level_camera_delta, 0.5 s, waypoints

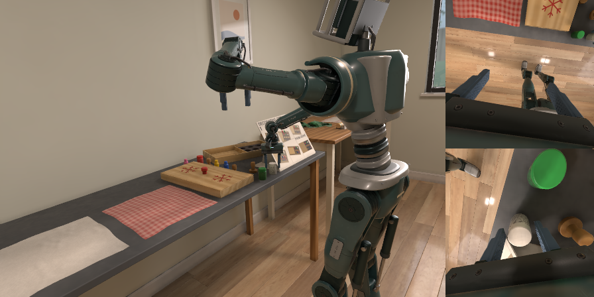R 230 490 1473, -1 100 0, -99 -1 15, 56. L 43 114 1088, 0 100 0, 75 0 66, 110. Base. Camera 1336, -2 25 97, 100 8 0

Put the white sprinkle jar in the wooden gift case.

R500500500499501500492 L500500501500501500500
